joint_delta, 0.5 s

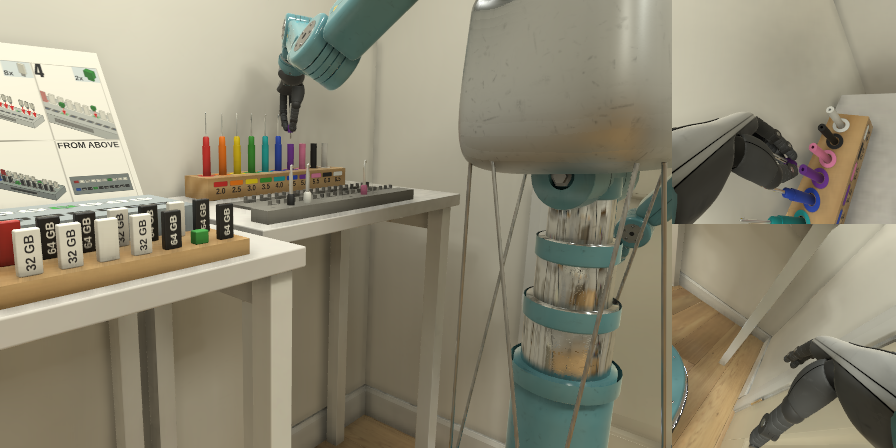R joints -33 12 -3 78 -7 -2 19, 151 -290 570, 1 0 -100, 100 1 1, 96, tips 15 -12 123, 21 106 124, 4 106 125. L joints 55 12 -32 72 26 -72 11, 646 137 950, 3 -1 -100, -96 27 -3, 3, tips 15 -37 124, 24 -54 126, 6 -56 125. Torso joints 347. Base. Camera -417 802 962, 78 -59 -19, -60 -80 2

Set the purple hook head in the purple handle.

Rt500500500i500500500 L495499498497496508500497t501489496i498505498m500506497
